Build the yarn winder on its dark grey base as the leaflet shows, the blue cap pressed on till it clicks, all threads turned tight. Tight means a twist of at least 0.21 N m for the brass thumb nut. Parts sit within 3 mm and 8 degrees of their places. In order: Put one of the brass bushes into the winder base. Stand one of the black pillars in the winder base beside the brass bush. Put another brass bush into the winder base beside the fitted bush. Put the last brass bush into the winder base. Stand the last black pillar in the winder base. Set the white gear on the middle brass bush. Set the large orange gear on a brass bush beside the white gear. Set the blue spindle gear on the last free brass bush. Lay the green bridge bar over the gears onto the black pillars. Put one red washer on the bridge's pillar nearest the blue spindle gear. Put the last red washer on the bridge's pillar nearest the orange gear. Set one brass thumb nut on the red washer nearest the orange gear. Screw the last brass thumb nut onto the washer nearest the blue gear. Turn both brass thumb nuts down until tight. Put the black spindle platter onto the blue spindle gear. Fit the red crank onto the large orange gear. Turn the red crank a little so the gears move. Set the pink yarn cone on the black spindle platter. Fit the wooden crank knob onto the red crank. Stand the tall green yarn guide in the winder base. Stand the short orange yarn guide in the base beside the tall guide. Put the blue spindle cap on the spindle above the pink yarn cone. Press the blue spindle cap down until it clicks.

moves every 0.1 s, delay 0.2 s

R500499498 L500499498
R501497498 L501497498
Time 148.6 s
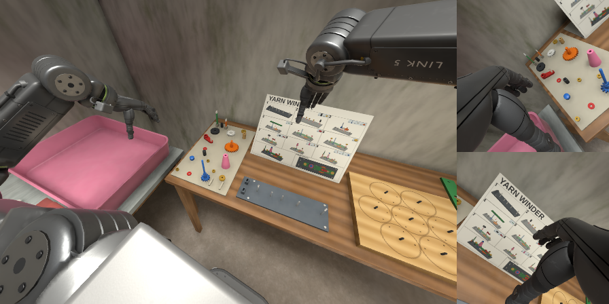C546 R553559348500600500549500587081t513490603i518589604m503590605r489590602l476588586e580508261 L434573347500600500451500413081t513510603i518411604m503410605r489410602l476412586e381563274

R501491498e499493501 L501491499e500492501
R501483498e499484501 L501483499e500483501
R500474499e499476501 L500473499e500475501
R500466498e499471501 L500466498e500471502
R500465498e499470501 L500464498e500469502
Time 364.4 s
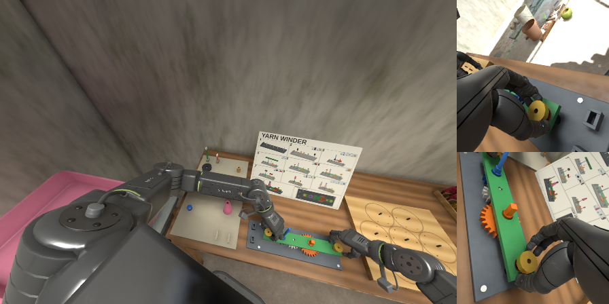C546 R599659284500600500447500585037t513515604i520564605m505563605r491534555l482533550e615588196 L539659296498600501418498557028t513484604i521444605m505442605r492464547l482465543e447604317

R485499484t500505500i500495500m500496500 L501499521t501491499i498503500m500503500e495510489
R496500486m500496500 L493500513t501483497i498506499m500507499r500501504l500501504
R518500500t499500500i500501500m500500501 L485500488t502477493i499509497m499510497r500499498l501499498e485508487
R535499517t500508498i500497499m500496499r500500499 L482500464t499503501i501496500m500498501r500500501l501500501e484519472
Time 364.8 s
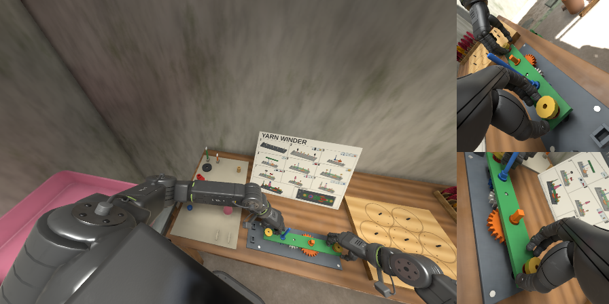C546 R595659281500600500447500585030t513518604i520561605m505561605r491534555l482533550e615586194 L540659301500600500405500531023t513479604i520445605m505442605r492466554l482467549e444609312

R530498528t502519495i499491498m499489497r500500498l501501498 L493500457t499511503i501495501r500500502e495527465
R511498526501500499500t503529489i498484496m499480493r500500497 L506500465t503514504i501501500r500500502l500501502e510527466
R480498507501500499500t503524490i498482496l501500498 L518500498t505506501r500500501l500500501e522518481
R461499488t499484505i501505502m500506503r500500502l500500501 L521499531t502501500i500501500
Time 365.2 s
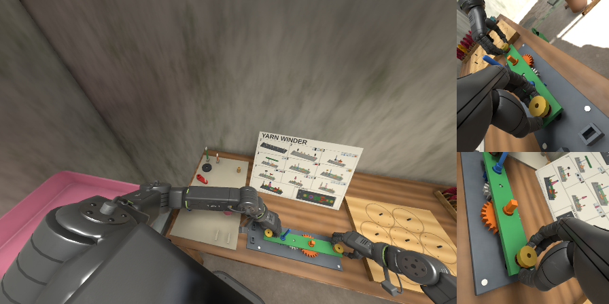C546 R603659284499600500447500585013t514531601i520558605m505555604r491534554l482533549e615588197 L537659293500600500405500531026t510479604i520441605m505440606r492466555l482467550e441615302

R467501475t499472509r500500502 L507500540t500499500
R486503470t501466509 L491499531t493494499
R519505488t501464507r500500501l500500501 L483500503t489490499
R540506510t502474504 L481501470
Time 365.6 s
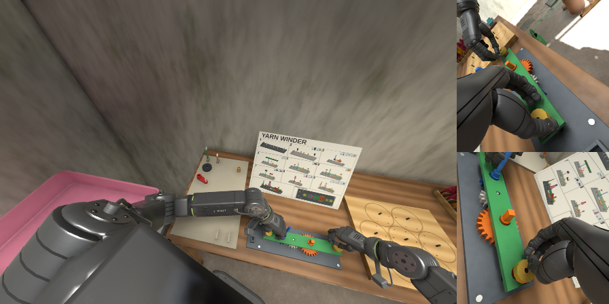C546 R595658284501600501447499585006t512538599i520557605m505556605r492534555l482533549e617587196 L542659300501600501405500531032t519487605i520442605m506443605r492466555l482467550e447616304

R532500524t500499500 L493499459500500501500t499499500
R511498525t500510499m500494498 L507499469
R480498507t499511499i498494499m500498499 L518499502
R461498489 L521499532e524493516
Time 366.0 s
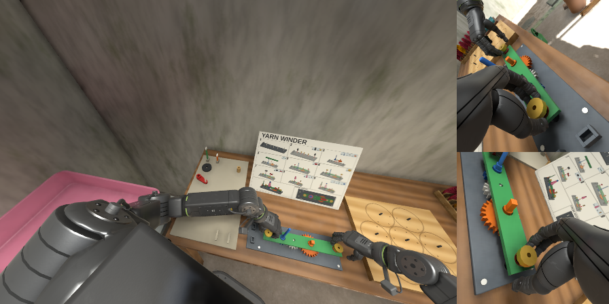C546 R603659285500600500447500585036t513511605i521561606m505559606r492533555l482533550e615588198 L537659293500600500405500531026t512479604i520441606m505440606r492466555l482467550e442618299

R468499474t500503500i500499500m500501500 L507499540
R486499473t504505500 L491499532t493496500
R518501492t504506500 L482499507t488491499
R538501514t501502500 L480501473t492493499
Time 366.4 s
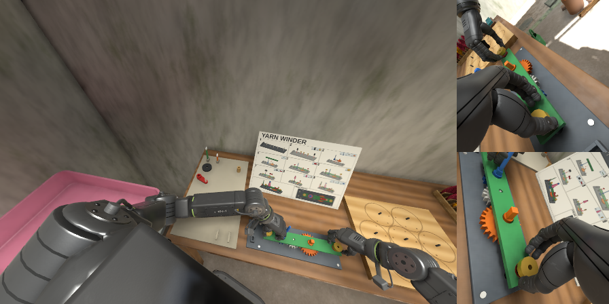C546 R595659283501600501447500585028t511518605i520558605m505558605r492533555l482533550e616587197 L541659300500600501405499532032t522487605i520442606m507443605r492466555l482467550e446617305

R532500526m500499500 L492500461t497498500
R512498525m499494499 L507499469t500501500
R481498507m500498500 L519499501
R461499488 L521499531t501501500e524494516
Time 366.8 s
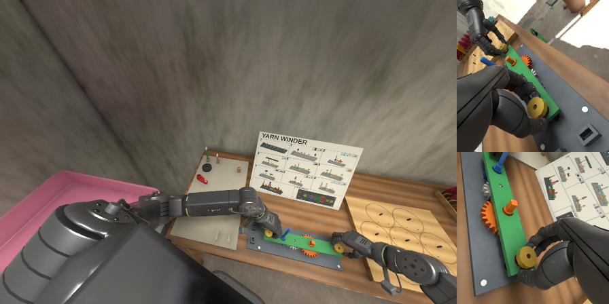C546 R603659285500600500447500585026t513521605i521560606m505559605r492533555l482533550e615588198 L537659293500600500405500531026t511479605i520441606m505440606r492466555l482467550e442618298

R467500475 L507500540
R486500473 L491499532t493495500
R518500493t504505500 L482500507t488490499
R539501514 L481501473t493493499
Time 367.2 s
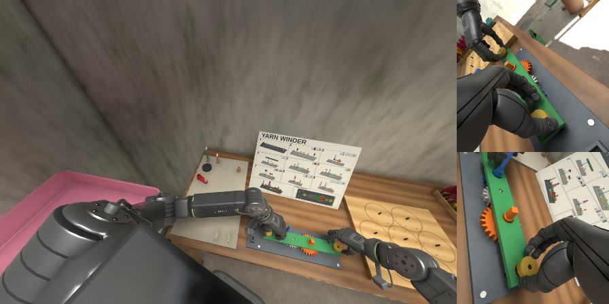C546 R595659284501600501447500585027t511518605i520558606m505558605r492533555l482533550e616588197 L541659300500600501405499532032t521487605i520442606m508443605r492466555l482467550e446617305

R532500526e501506523 L492500461t498498499
R511499524 L507499469t500501500
R480498507t500499500i499495499 L519499501t501501500m500503499
R461498488i500499500 L521499531t501501500e524494515
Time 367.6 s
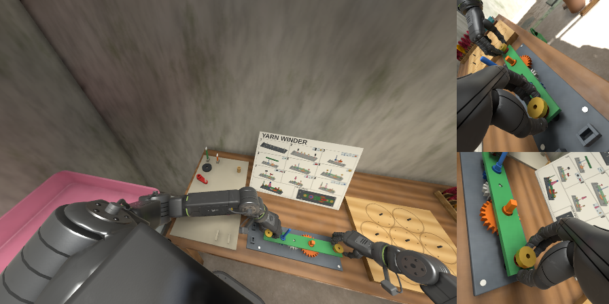C546 R603659285500600500447500585026t513521605i521560606m506559605r492533555l482533550e616588198 L537659293500600500405500531025t511478604i520441606m505440606r492466555l482467550e442618298

R468499475 L507499540e510489518
R486500473t505504500 L491499532t493495500
R518501493t504506499 L482500508t488491500
R539502514t501502500 L481502473t492492499
